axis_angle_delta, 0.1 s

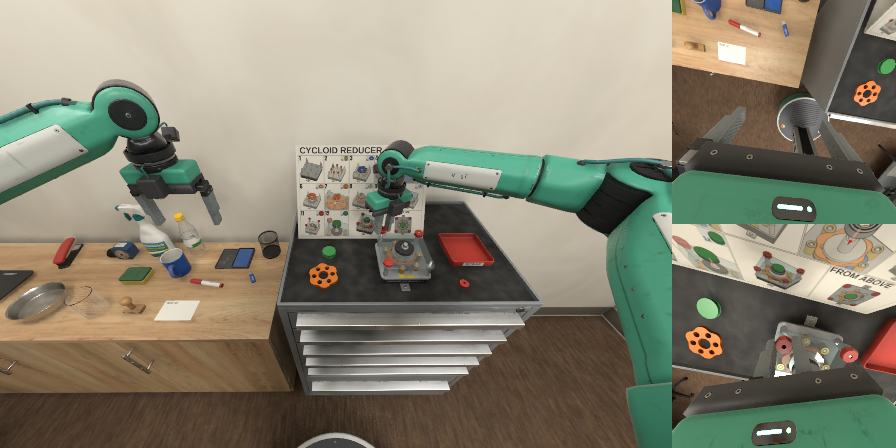R 625 -141 104, 0 1 -100, 40 -92 -1, 23. L 510 306 237, 0 0 -100, 0 -100 0, 110. Base. Camera 141 0 530, 76 -1 -65, -1 -100 0

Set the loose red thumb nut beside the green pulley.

right position: -0.2 1.1 1.3; rotation: 0.00 0.00 -1.00 15.5; gripper: 1.2
left position: 0.0 0.0 0.0; rotation: 0.36 -0.93 0.00 0.1
base: 0.0 0.0 0.0
